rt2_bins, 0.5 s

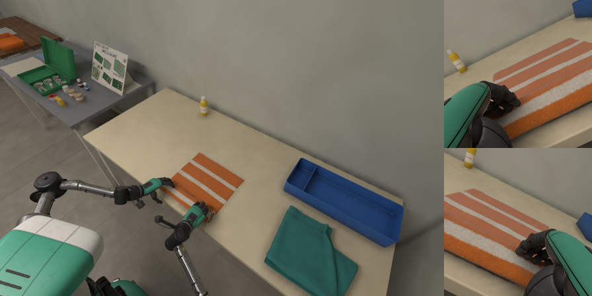R 593 -77 827, 31 27 -91, 95 1 33, 77, tips 15 1 124, 21 93 125, 4 94 125, -12 93 122, -28 94 107. L 590 99 827, 32 -26 -91, -95 -1 -33, 77, tips 15 -1 124, 21 -93 125, 4 -93 125, -13 -94 122, -28 -95 107. Base. Camera 304 -437 1761, 55 39 -74, 59 -80 1

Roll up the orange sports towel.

0 119 128 118 128 88 128 61 129 131 128 128 127 128 128 126 128 128 127 128 128 126 129 119 128 119 127 87 128 65 128 126 128 128 131 128 128 130 128 128 130 128 128 130 129 128 128 128
